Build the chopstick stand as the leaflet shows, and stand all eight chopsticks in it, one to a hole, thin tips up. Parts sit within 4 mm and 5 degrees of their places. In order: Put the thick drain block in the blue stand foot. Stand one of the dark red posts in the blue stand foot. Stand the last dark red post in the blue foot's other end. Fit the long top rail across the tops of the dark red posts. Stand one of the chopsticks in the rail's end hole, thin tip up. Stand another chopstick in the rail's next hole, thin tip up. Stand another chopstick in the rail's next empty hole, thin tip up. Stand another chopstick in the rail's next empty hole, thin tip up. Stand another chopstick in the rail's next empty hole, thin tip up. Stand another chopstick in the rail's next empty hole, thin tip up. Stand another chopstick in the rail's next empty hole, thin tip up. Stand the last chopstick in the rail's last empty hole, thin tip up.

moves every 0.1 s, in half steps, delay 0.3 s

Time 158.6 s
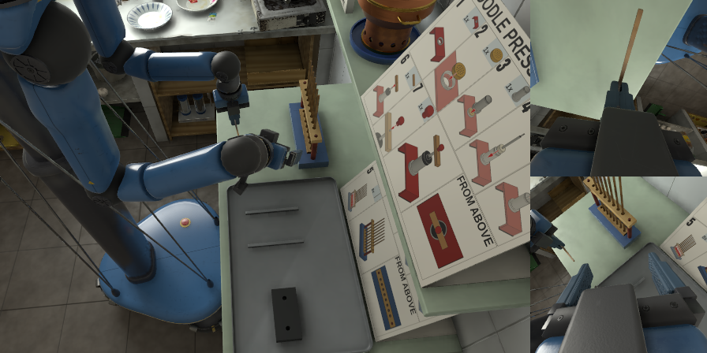C557 R506691392532570563590499456094e413679360 L474730450502600506403503476004e395680465

L539458513469484490500
L539456513469484490500
L539456513469486488500
L541454513470486486500
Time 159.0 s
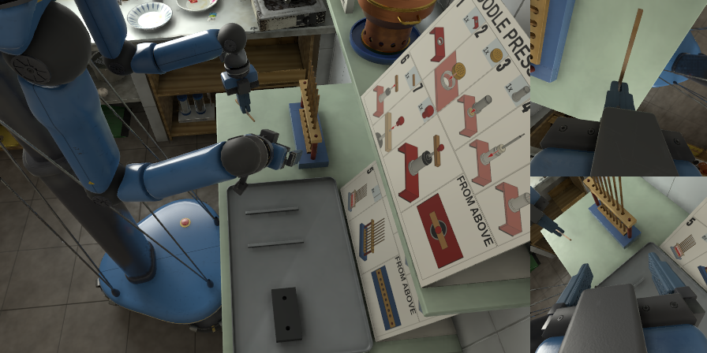C557 R506691392532570563590499456094e413679360 L483721453510598483407503464004e398680464

L540450515472484484500
L540450515474484484500
L540448515474484482500
L542446516472484480500
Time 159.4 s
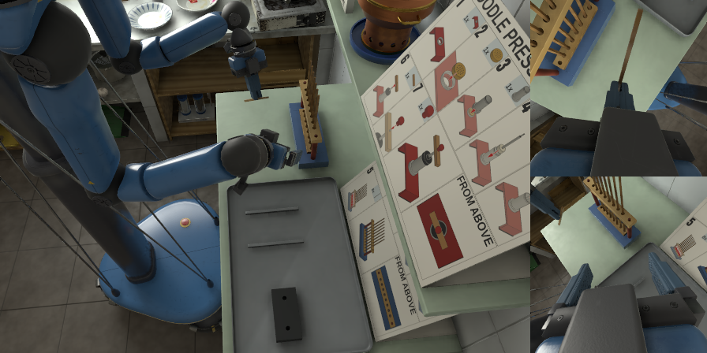C557 R506691392532570563590499456094e413679360 L492710456523590462412502452004e402680465

L542446516475486479500
L540446517475486479500
L540444517475484479500
L542444518475484479500
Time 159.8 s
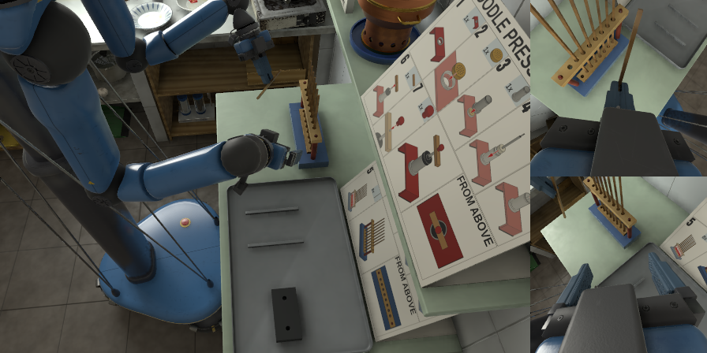C557 R506691392532570563590499456094e413679360 L501699460540576449419503442004e405680466

L542444520475484479500
L540444519475484479500
L540446519474484480500
L544454516478486483500
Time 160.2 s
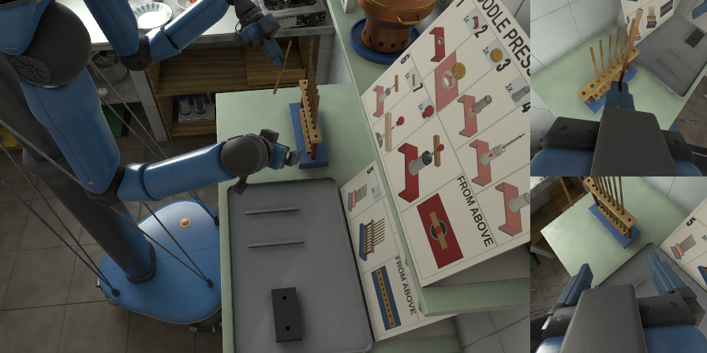C557 R506691392532570563590499456094e413679360 L510686464557557441427504432004e407680468

L549464510484490486500
L548482504491494491500
L542500500
L527510497
